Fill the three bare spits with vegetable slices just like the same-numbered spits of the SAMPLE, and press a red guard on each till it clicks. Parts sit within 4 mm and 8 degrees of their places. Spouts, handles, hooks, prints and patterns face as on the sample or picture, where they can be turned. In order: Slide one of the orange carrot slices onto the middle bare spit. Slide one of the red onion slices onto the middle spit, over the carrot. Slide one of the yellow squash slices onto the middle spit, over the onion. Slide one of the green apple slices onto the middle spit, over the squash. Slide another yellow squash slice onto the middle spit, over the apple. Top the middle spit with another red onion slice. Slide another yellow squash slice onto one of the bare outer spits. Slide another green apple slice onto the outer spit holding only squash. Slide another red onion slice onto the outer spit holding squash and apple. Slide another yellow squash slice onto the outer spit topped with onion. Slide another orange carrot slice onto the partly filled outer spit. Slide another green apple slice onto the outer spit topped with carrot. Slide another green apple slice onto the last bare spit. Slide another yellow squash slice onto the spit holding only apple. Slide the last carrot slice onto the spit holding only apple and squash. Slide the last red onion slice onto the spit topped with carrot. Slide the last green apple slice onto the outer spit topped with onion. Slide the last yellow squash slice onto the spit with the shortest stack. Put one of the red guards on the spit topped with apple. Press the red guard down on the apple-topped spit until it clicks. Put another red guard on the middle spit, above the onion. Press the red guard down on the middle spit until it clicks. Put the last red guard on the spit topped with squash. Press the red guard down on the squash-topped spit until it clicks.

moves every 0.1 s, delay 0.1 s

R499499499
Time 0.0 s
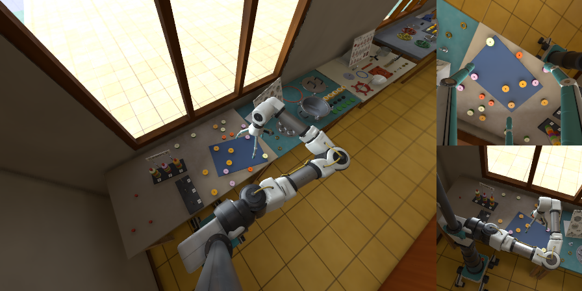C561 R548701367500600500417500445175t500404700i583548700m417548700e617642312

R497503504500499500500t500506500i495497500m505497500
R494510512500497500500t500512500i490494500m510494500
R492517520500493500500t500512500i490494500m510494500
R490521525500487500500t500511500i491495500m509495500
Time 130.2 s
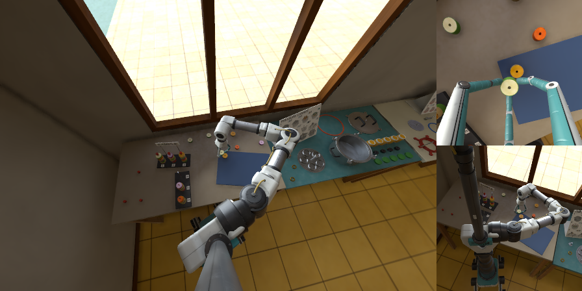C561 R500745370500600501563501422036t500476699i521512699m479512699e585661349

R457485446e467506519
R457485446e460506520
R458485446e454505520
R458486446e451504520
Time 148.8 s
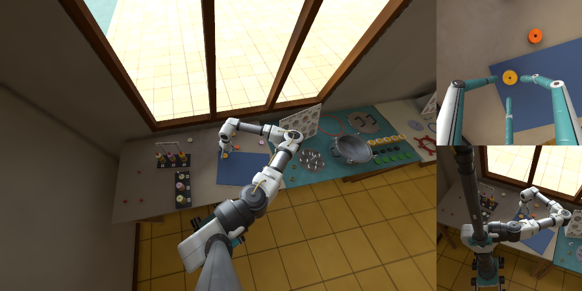C561 R509753374500600499563500422058t500465700i531518699m469518699e590661346

R500508499
R499505499
hold
hold
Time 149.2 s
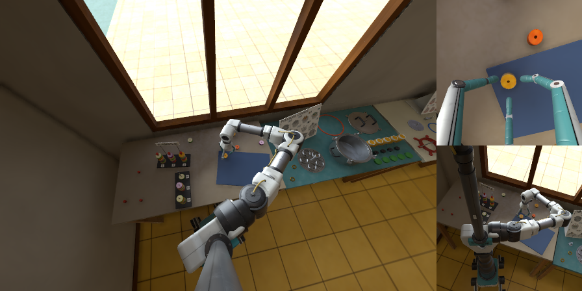C561 R510756374500600500563500422058t500465700i531518699m469518699e591661345

hold
R499508499t500501500i498499500m501499500
R498516499t500504499i495497499m505497499
R499521499t500501500i499499500m501500500
R499518499t500504499i495497499m505497499
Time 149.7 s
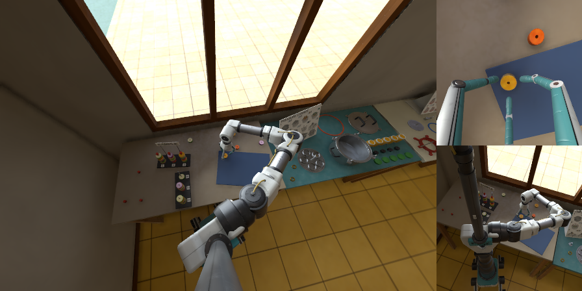C561 R510759374500600500563500422055t500466699i529517699m471517699e591662346

R500512499t500501501i499499501m501500501
R499507499t500504501i496498501m503498501
Rt500504501i497498501m503498501
Rt500506500i495497500m505497500
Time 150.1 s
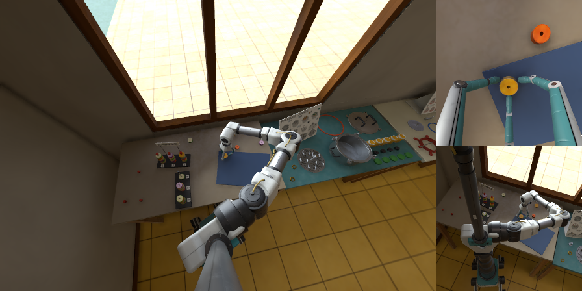C561 R510764374500600500563500422048t500469700i526515700m474515700e590664346

Rt500503499i496498499m504498499
Rt500507498i491495497m508495497
Rt500511497i486492496m514492496
R499496498t500511497i486492496m514492496
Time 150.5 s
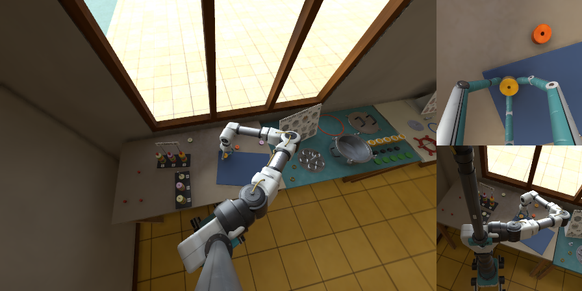C561 R510765375500600500563500422039t500474699i522513699m477513699e589664346

R495486496m514492496
R489475492
R474469485
R460469477
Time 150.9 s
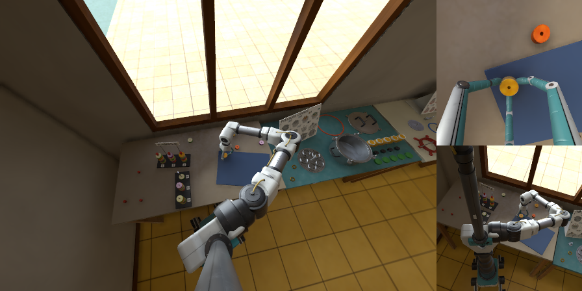C561 R508761374500600500563500422038t500475699i521512699m478513699e589664346

R449471472e469503521
R446473470e461501524
R446475469
R446475468
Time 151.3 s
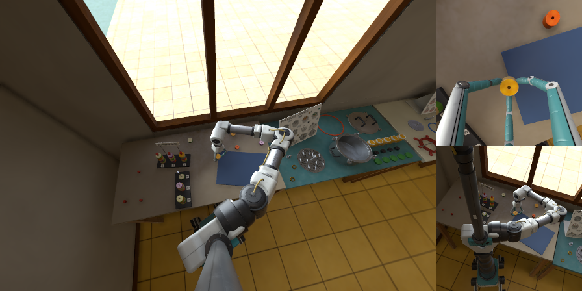C561 R493751366500600500563500422038t500475699i521512699m478513699e579664353

R445475468
R445475469
R445475470
R446476469
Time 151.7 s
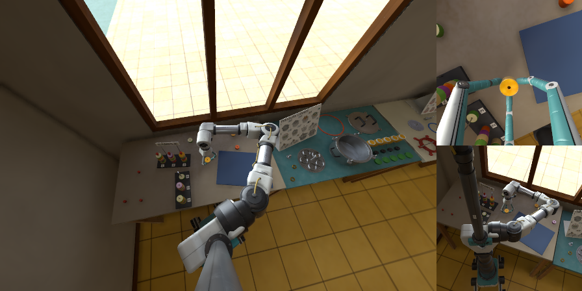C561 R474742355500600500563500422038t500475699i521512699m478513699e562665361

R446475469
R446475469
R445475469e440492506
R446476470
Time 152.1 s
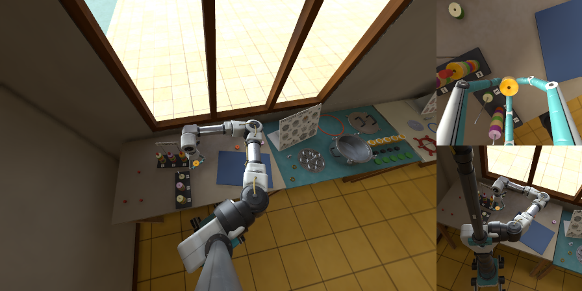C561 R455734345500600500563500422038t500475699i521512699m478513699e541665366

R448477470
R452479472
R460484476
R469491481
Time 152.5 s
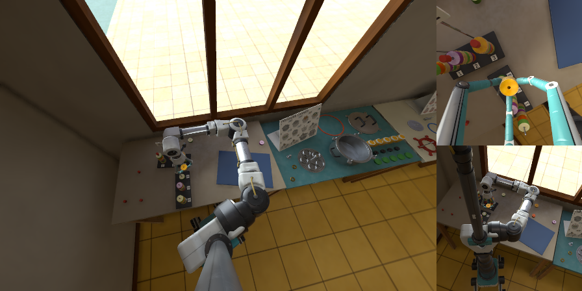C561 R437726335500600500563500422038t500475699i521512699m478513699e519662366

R482499489
R492505495
R499507498
R501507498
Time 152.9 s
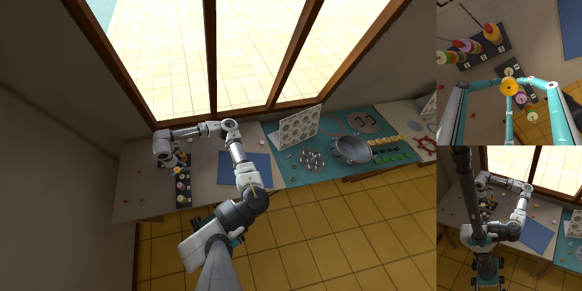C561 R430725331500600500563500422038t500475699i521512699m478513699e511661365

R500505498
hold
R499501499
hold
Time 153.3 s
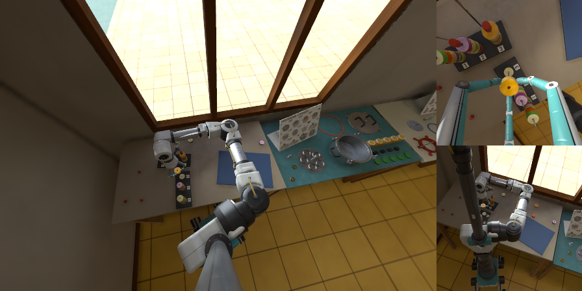C561 R430727331500600500563500422038t500475699i521512699m478513699e511663365

hold
hold
R499501499i486492496m514491496
R499503499
R499505499
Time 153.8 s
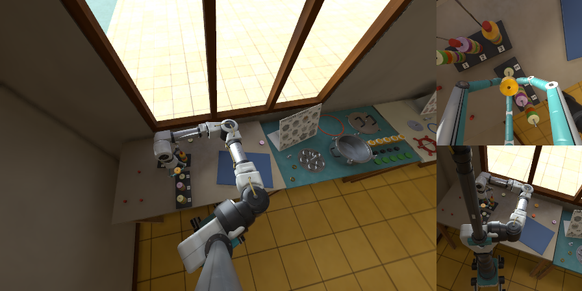C561 R429728331500600500563500422038t500475699i521512699m478513699e511663365

R500506499
R500507499
R500509499
R500516498
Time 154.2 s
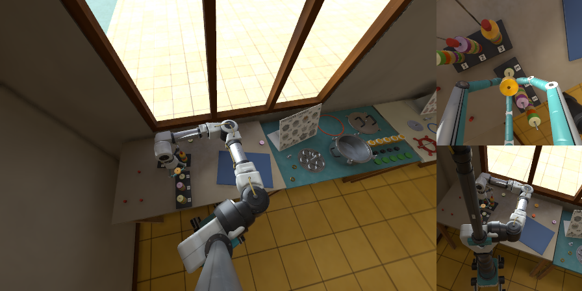C561 R429730331500600500563500422038t500475699i521513699m477513699e511664365

R500525498
R500537499
R500544499
R500546499
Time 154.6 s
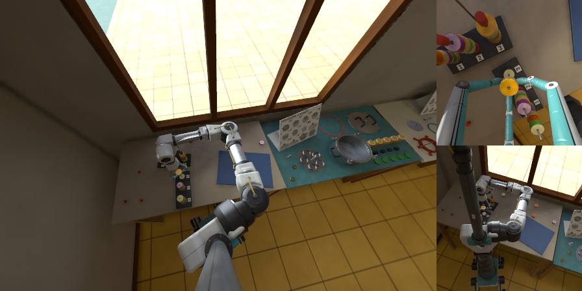C561 R429738331500600500563500422038t500475699i521513699m477513699e511668364

R500544498
R499536498
R500528498t500507499i490494497m511493497
R499516499t500502499i497498499m504498499
